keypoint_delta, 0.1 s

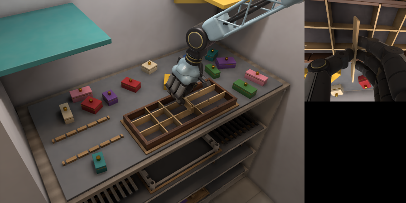R 115 675 784, -18 98 7, -82 -11 -57, 0, tips 0 -13 175, 30 8 177, 0 8 177, -30 9 177. Camera 793, 0 67 74, 100 0 0

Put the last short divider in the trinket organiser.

R548501524500500496500500496t500517492i500492497m500491497r500491497
